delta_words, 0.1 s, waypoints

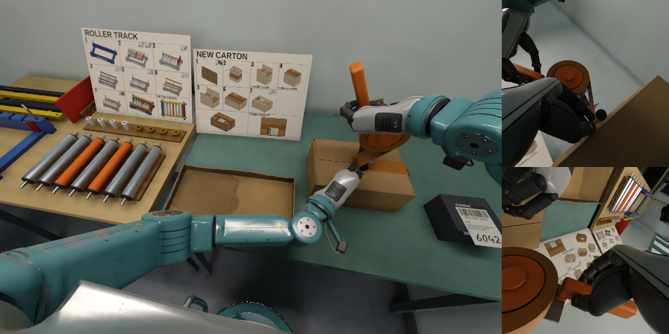R 252 273 382, 22 29 93, -93 34 12, 17, tips 14 30 124, 21 60 125, 4 63 125. L 274 455 315, 57 55 61, -38 83 -40, 0, tips 15 -42 122, 21 -57 125, 4 -58 125. Base. Head 12 52. Camera 574, 0 79 62, 100 0 0

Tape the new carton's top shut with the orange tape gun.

R left 40 away 10 tipleft 1 close 15t513529489i499487495m501487495 L down 8 tipnear 1 open 20t501520504i500500500m500500500 B501500500 E495497
